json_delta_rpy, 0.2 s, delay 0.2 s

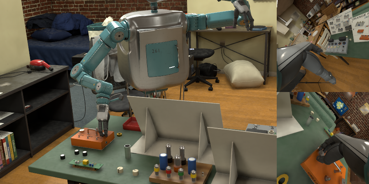R 372 -456 61, 0 0 -100, 83 -55 0, 19, tips 16 31 124, 24 63 126, 6 66 125. L 415 315 492, 0 0 -100, -100 0 0, 96, tips 15 12 123, 21 -106 124, 4 -106 125. Base. Camera 1996 -953 807, -88 37 -31, 41 91 -6

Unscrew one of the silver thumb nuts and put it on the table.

{"right": {"position": {"x": -0.4, "y": 0.9, "z": -0.5}, "rotation": {"roll": 0.2, "pitch": 0.0, "yaw": 14.2}, "grip": 0.02, "thumb": {"thumb_x": 0.5, "thumb_y": 1.3, "thumb_z": 0.5}}}
